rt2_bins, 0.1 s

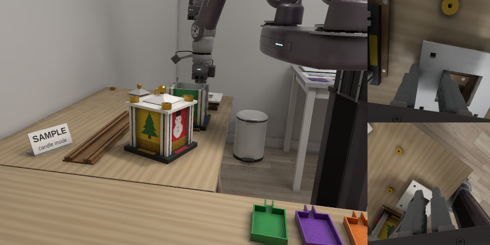R 303 -345 219, 0 0 -100, -86 -50 0, 13. L 316 -179 40, 0 0 -100, -25 -97 0, 31. Base. Camera 452 899 314, -7 -95 -32, -100 7 3

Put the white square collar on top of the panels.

0 128 128 128 128 128 128 220 130 136 145 128 128 128 198 128 128 128
